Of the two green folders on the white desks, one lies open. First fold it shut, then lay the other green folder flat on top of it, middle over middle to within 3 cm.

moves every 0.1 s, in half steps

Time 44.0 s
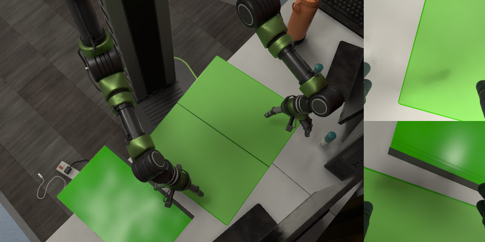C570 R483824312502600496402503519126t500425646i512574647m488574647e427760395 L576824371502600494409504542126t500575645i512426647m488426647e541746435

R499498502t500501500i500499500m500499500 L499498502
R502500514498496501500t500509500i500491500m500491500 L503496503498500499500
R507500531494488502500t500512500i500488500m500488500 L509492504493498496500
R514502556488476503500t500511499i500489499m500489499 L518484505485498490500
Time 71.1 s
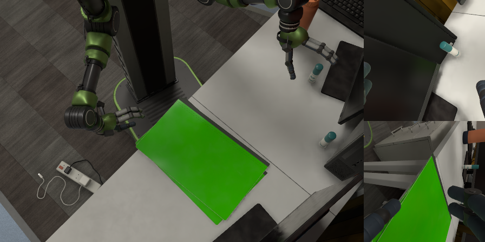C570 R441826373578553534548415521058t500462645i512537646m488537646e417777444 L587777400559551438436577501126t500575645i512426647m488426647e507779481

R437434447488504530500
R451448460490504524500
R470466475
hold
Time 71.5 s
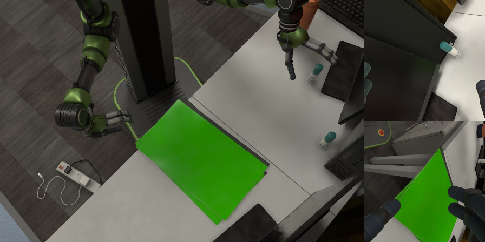C570 R434818367571564529559423524059t500461645i512537646m488537646e417777440 L587777400559551438436577501126t500575645i512426647m488426647e507779481

R493494496499500502500
hold
hold
hold
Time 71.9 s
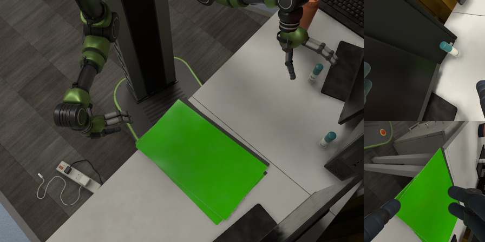C570 R433818366571564529559423524059t500461645i512537646m488537646e417778439 L587777400559551438436577501126t500575645i512426647m488426647e507779481

hold
hold
hold
hold
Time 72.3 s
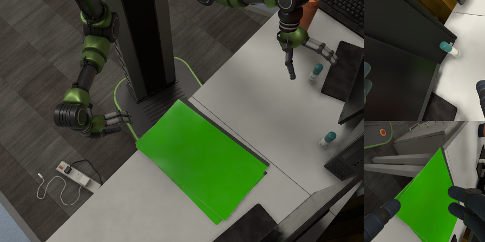C570 R433818366571564529559423524059t500461645i512537646m488537646e417778439 L587777400559551438436577501126t500575645i512426647m488426647e507779481

R499498502
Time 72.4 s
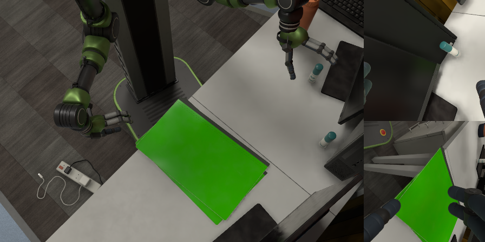C570 R433818366571564529559423524059t500461645i512537646m488537646e417778439 L587777400559551438436577501126t500575645i512426647m488426647e507779481

done
